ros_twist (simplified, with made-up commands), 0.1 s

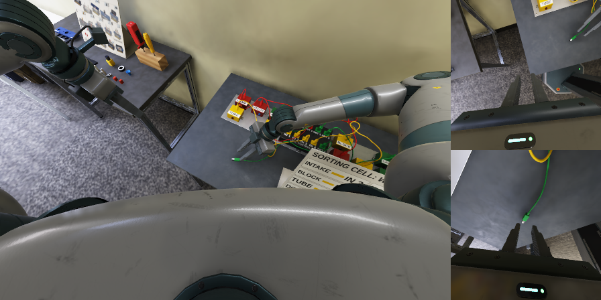R 376 -92 875, -10 48 -87, -98 -20 0, 32. L 445 276 1126, 16 -12 -98, -62 -78 0, 28. Base. Head -3 66. Camera 115 -2 1519, 41 -2 -91, -5 -100 0

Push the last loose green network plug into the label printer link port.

right_twist: {linear: {x: 0.001, y: 0.004, z: -0.019}, angular: {x: 0.18, y: -0.01, z: 0.00}}
right_gripper: {position: 0.032}
left_twist: {linear: {x: 0.000, y: 0.000, z: 0.000}, angular: {x: 0.00, y: 0.00, z: 0.00}}
left_gripper: {position: 0.028}
cmd_vel: {linear: {x: 0.000, y: 0.000}, angular: {z: 0.00}}
head: {pan: 0.00, tilt: 0.00}
